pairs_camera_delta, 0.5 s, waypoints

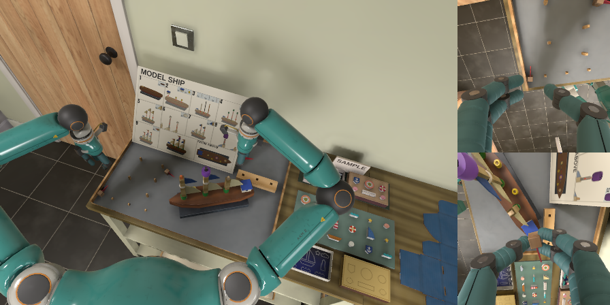R 43 15 921, -9 51 86, 28 -81 51, 8, tips 0 -12 145, 12 14 146, -12 12 146. L -438 35 964, -8 55 83, 87 45 -21, 27, tips 0 22 145, 12 -22 146, -12 -22 147. Base. Camera 1839, 8 -55 -83

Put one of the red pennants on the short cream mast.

R: position x=-28 y=+42 z=+18 rotation rx=+1.7 ry=-7.7 rz=-13.2 grip=-8 thumb thumb_x=+0 thumb_y=+13 thumb_z=-6 index index_x=+0 index_y=-11 index_z=-5 middle middle_x=+0 middle_y=-8 middle_z=-3 | L: position x=+0 y=+0 z=+0 grip=+1 thumb thumb_x=+0 thumb_y=+0 thumb_z=+0 index index_x=+0 index_y=+0 index_z=+0 middle middle_x=+0 middle_y=+0 middle_z=+0 | base forward=+0 left=+0 turn_left=+0.0
